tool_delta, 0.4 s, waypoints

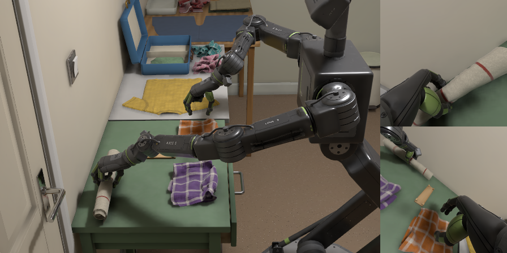R 5 905 1691, -10 100 0, -99 -10 3, 50, tips 15 14 124, 24 79 126, 7 79 126, -10 40 66, -21 39 59. L -316 1011 1405, -31 95 0, 95 31 -3, 32, tips 15 -19 125, 24 -67 126, 6 -66 125, -10 -40 59, -21 -39 54. Base. Camera 1828, -2 50 87, 100 3 0

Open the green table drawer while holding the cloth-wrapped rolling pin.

R500499499500500500499t500500500i500500500m500500500r500500500l500500500 L482539431498500500485t502479496i499510497m500509497r500499503l500500502 B500500500
